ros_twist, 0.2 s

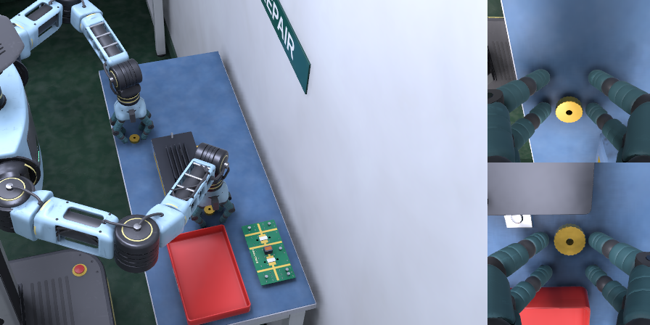R 512 -165 815, 0 1 -100, 100 1 0, 36, tips 19 -26 131, 19 26 131, -19 25 131, -19 -25 131. L 368 160 815, 0 0 -100, 100 1 0, 35, tips 19 26 131, 19 -25 131, -19 -26 131, -19 26 131. Base. Camera 254 -1244 2349, 19 61 -77, 96 -26 3

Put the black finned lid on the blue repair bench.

right_twist: {linear: {x: 0.000, y: 0.000, z: 0.037}, angular: {x: 0.00, y: 0.00, z: 0.00}}
right_gripper: {position: 0.036}
right_thumb: {thumb_x: 0.000, thumb_y: 0.000, thumb_z: 0.000}
right_index: {index_x: 0.000, index_y: 0.000, index_z: 0.000}
right_middle: {middle_x: 0.000, middle_y: 0.000, middle_z: 0.000}
right_ring: {ring_x: 0.000, ring_y: 0.000, ring_z: 0.000}
left_twist: {linear: {x: 0.000, y: -0.001, z: 0.039}, angular: {x: 0.00, y: 0.00, z: 0.00}}
left_gripper: {position: 0.035}
left_thumb: {thumb_x: 0.000, thumb_y: 0.000, thumb_z: 0.000}
left_index: {index_x: 0.000, index_y: 0.000, index_z: 0.000}
left_middle: {middle_x: 0.000, middle_y: 0.000, middle_z: 0.000}
left_ring: {ring_x: 0.000, ring_y: 0.000, ring_z: 0.000}
cmd_vel: {linear: {x: 0.000, y: 0.000}, angular: {z: 0.00}}
